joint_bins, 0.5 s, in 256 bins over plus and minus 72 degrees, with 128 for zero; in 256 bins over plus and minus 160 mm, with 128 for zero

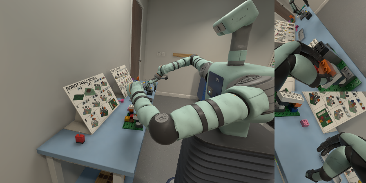R joints 27 100 -35 118 97 -40 19, 438 -371 132, 0 0 -100, 91 42 0, 45, tips 12 10 104, 18 68 105, 3 68 105. L joints 67 37 -57 94 105 -73 -1, 468 -9 107, -4 -1 -100, -10 100 -1, 26, tips 13 -20 104, 17 -58 105, 3 -58 105. Torso joints 256. Base. Camera 354 668 483, 18 -92 -33, -98 -21 5

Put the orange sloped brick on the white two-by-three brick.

128 128 128 128 128 128 128 144 128 128 128 128 128 128 128 128 128 128 127 128 126 127 128 127 35 128 128 128 128 128 128 128 128 128 128 128 128 128
